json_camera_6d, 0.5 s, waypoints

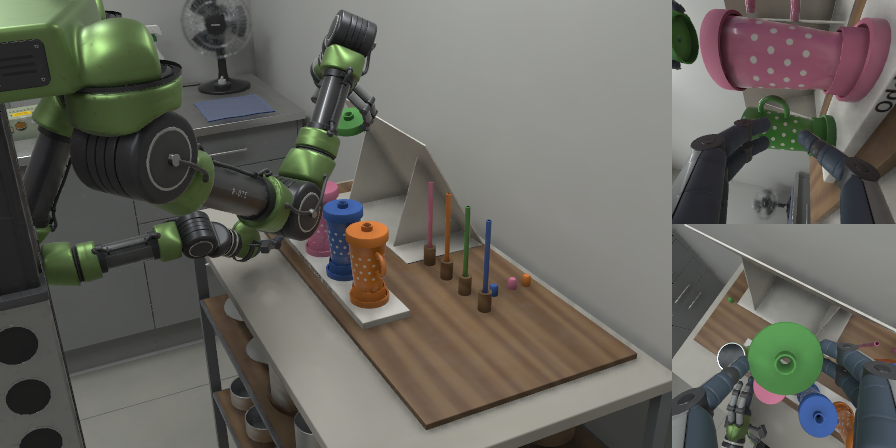R 25 -222 1571, 26 61 75, 86 21 -46, 73, tips 0 -44 145, 12 46 147, -12 46 147. L -113 -17 1678, 71 -44 54, 14 85 51, 29, tips 0 24 146, 12 -23 147, -12 -23 147. Base. Camera 1698, -4 -90 -43
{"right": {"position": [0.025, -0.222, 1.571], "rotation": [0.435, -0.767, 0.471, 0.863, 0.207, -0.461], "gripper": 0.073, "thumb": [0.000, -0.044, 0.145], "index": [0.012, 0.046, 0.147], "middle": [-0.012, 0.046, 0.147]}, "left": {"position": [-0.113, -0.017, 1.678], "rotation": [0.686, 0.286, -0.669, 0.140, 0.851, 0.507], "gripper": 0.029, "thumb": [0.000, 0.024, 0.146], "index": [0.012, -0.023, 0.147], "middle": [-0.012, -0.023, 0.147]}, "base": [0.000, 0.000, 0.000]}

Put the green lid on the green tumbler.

{"right": {"position": [-0.076, -0.187, 1.673], "rotation": [0.101, -0.687, 0.720, 0.992, 0.013, -0.126], "gripper": 0.059, "thumb": [0.000, -0.030, 0.144], "index": [0.012, 0.034, 0.146], "middle": [-0.012, 0.034, 0.146]}, "left": {"position": [-0.113, -0.017, 1.677], "rotation": [0.685, 0.287, -0.669, 0.140, 0.850, 0.507], "gripper": 0.030, "thumb": [0.000, 0.024, 0.146], "index": [0.012, -0.023, 0.147], "middle": [-0.012, -0.023, 0.147]}, "base": [0.000, 0.000, 0.000]}
